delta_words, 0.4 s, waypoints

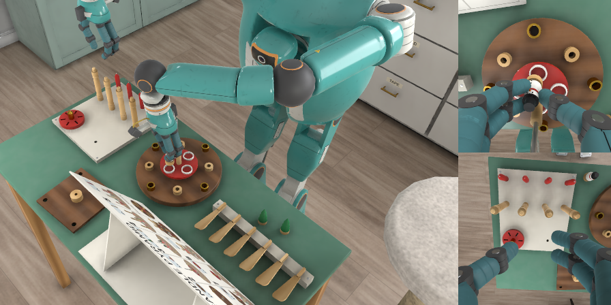R -301 733 998, 0 100 0, 79 0 -61, 36, tips 0 -27 145, 12 26 146, -12 26 146. L -115 874 772, 10 99 -2, -60 8 79, 7, tips 0 12 145, 12 -12 146, -12 -13 146. Base. Camera 976, 3 75 66, 100 -4 0

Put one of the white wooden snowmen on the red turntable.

R right 0 tipaway 0 open 1t500501500i500500500m500501500 L left 3 down 18 away 2 cw 3 close 7t500491496i500507497m500507497 B500500500
